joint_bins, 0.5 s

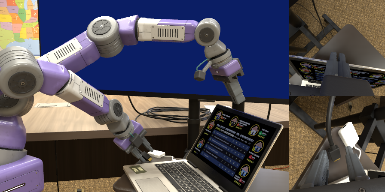R joints -58 86 19 60 126 -17 -55, 262 509 718, 14 66 -74, 32 67 67, 34. L joints 44 38 31 52 -54 62 35, 547 590 923, 31 38 -87, 77 -64 0, 4. Torso joints 53. Camera 826 -322 1062, -56 82 -14, 83 56 0

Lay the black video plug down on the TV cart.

128 120 124 139 127 132 134 91 128 130 129 126 127 129 128 19 128
